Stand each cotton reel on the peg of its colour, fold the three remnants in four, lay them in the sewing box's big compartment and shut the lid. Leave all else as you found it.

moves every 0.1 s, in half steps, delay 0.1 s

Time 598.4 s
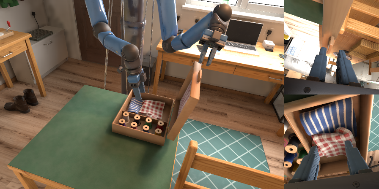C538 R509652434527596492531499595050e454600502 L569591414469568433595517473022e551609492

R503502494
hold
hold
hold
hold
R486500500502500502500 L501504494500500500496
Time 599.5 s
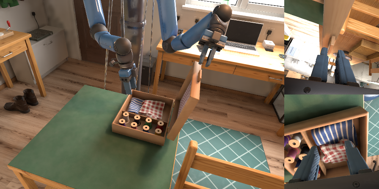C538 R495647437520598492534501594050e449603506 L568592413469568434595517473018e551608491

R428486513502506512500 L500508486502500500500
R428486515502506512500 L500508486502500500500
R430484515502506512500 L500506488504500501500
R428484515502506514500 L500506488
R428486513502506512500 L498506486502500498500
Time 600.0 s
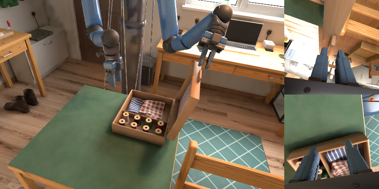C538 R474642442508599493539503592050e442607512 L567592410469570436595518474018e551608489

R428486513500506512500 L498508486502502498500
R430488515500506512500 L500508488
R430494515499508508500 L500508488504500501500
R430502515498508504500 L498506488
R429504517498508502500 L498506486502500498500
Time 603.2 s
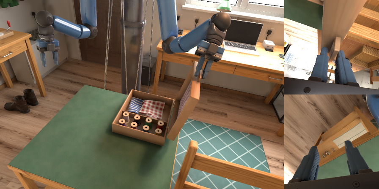C538 R386637468496599484571515569050e427612538 L563599401470574440595518474018e550607485

hold
L499504496502502498495
L497504496502502496500
L497504496501502496500
L496504498
L490502501499500496500
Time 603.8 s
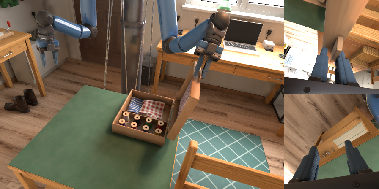C538 R386637468496599484571515569050e427612538 L562599401471575440595516473014e549607485

L484500502499500492500
L475500503497500490500
L471498504498500488500
L469500506498500486500
L465500506496500485500
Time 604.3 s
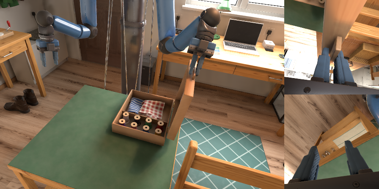C538 R386637468495599484571515569050e427612538 L557598402477576439596507473013e545608487

L463502507496500485500
L461502507496500483500
L461504507496500483500
L461506507494500483500
L461506507494502483500
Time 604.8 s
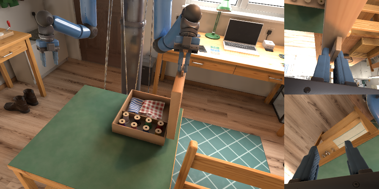C538 R386637468495599484571515569050e427612538 L545597406490576435596489473013e538610494

L459508507496502483500
L459510509496500483500
L457512509494500481500
L455514508495500479500
L452516510495500479500
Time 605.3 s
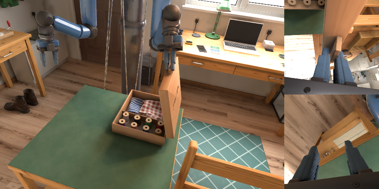C538 R386637468495599484571515569050e427612538 L533598409503573432592471474013e533612503

L454520510495502479500
L454522510495502479500
L455524508495500479500
L455526508494500481500
L457528509494502481500
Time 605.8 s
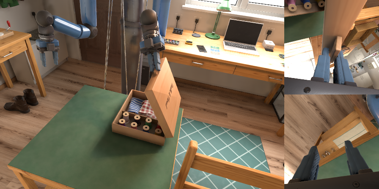C538 R386637468495599484571515569050e427612538 L520603413518567428584451476013e533612513

L459530509494502481500
L461530507496500485500
L467528506498500488500
L471526502498500488500
L476524501498500488500
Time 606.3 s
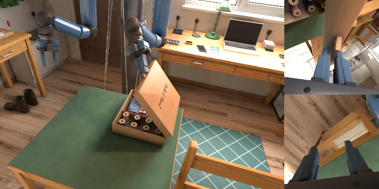C538 R386637468496599484571515569050e427612538 L509609416527560425576439479013e536612516

L482520502497502492500
L486518500499502494500
hold
L499506496
hold
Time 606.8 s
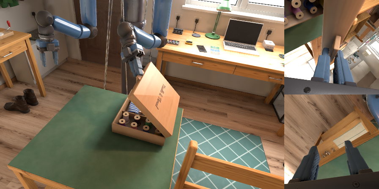C538 R386637468496599483571515569050e427612538 L504613417531556423571432480013e537612516

hold
L501510496498500498500
L496518498499500494500
L488524500499500492500
L478528501497500490500
L473536503496500485500
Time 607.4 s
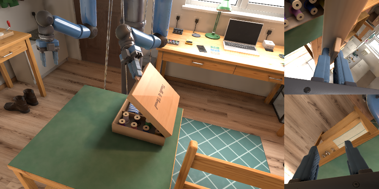C538 R386637468496599483571515569050e427612538 L502616418533554423568430481013e537612516

L469542504494500481500
L469544504496500481500
L471546504496500483500
L473546505496500483500
L475548503496500481500
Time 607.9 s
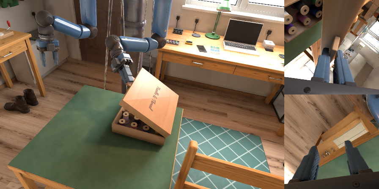C538 R386637468496599484571515569050e427612538 L494626420542544420556419485013e535612513

L477550503496502481500
L479548503496502483500
L482548502496500483500
L484548500496500485500
L486546500496500485500
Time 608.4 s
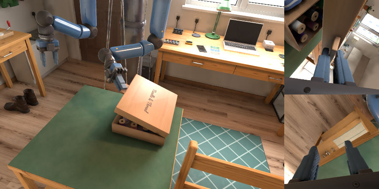C538 R386637468495599483571515569050e427612538 L487638422548532418541409488013e529612509

L488542500496500485500
L492538499498500488500
L494534499499500490500
L496532499499500492500
L496530498497500492500
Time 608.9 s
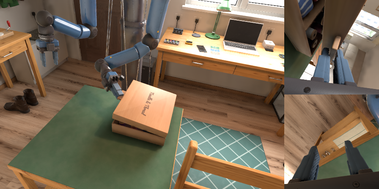C538 R386637468496599484571515569050e427612538 L484649423552522418528404492013e523612505

L498524498499500492500
L498520498499500494500
L499518496
L501514496500500498500
hold
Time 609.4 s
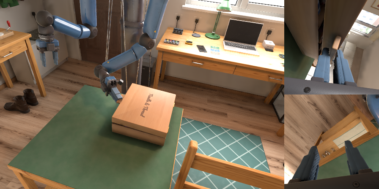C538 R386637468496599484571515569050e427612538 L483655423553517417522403494013e518611503

hold
hold
L500504498500500498500
L498506498498502498500
L498508498498502498500
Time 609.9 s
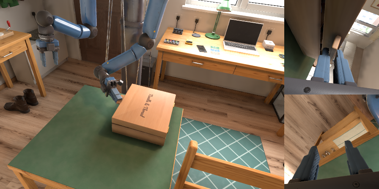C538 R386637468496599484571515569050e427612538 L483655423553516417521402494013e517611503

L500510500
L500512498500500498500
L501512496
L501510496500500498500
L501510496500500498500
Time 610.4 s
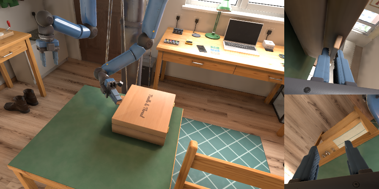C538 R386637468496599483571515569050e427612538 L482657424553515417519402495014e516610502

R502502496 L502504496500500500500
hold
hold
L501504496
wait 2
L501504496502500500511
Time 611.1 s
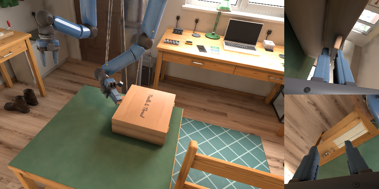C538 R386637468496599483571515569050e427612538 L482657424553514417518402495013e515610502

hold
L501504496500500498500
hold
hold
L502502498
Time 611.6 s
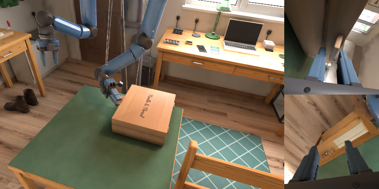C538 R386637468496599484571515569050e427612538 L482657424554514417517402495024e515610502

hold
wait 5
L500502498
hold
hold
L495502505
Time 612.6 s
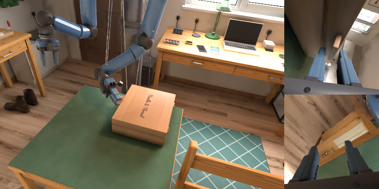C538 R386637468496599483571515569050e427612538 L482657424553514417517402495024e515610502

L490500515500500502500
L488498517
L490498519
L490498517
L490498515
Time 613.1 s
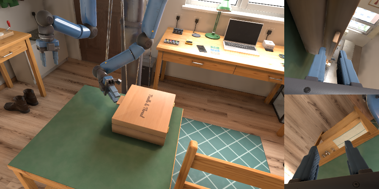C538 R386637468496599484571515569050e427612538 L480656428553514417518402495024e515610503

L493500507
hold
L502504498
hold
hold
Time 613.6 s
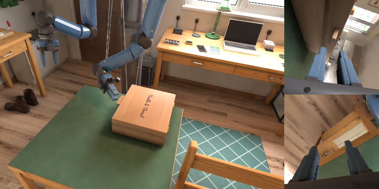C538 R386637468496599484571515569050e427612538 L478655431553514417518402495024e514610504

hold
R502502496500500500540 L498494498503500508540
R502502496500500500540 L496482501506498515540
R502502496500500500540 L493472507507496521540
R502504496500500500539 L491464509509496525540
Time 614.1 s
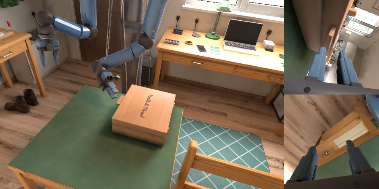C538 R386637468496598483571515569063e427612538 L477652432553521418526404493024e517611505

L491462509511496528540
L491462509513494528540
L489462511513494528540
R501502496 L489462509511496528529
L489462509511494528500
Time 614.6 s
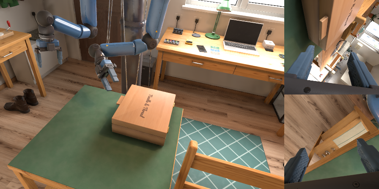C538 R386637468496598483571515569094e427612538 L474642435549541423549414485065e522612507

L489462509511494528500
L491470507507496521500
L494480503506498515500
L496490499503498508500
hold
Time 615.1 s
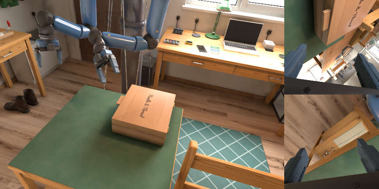C538 R386637468496598483571515569094e427612538 L470631438540558429568429481094e523612507

L501504496500500500500
hold
hold
hold
hold
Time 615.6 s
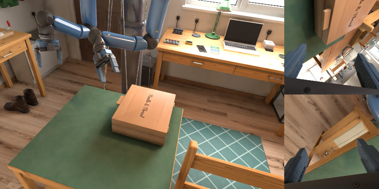C538 R386637468496598483571515569094e427612538 L470631438540558429568429481094e523612507

hold
hold
hold
hold
hold
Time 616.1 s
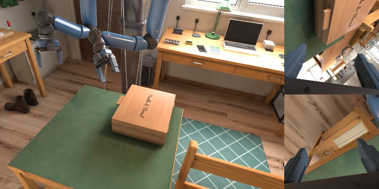C538 R386637468496598483571515569094e427612538 L470631438540558429568429481094e523612507

done
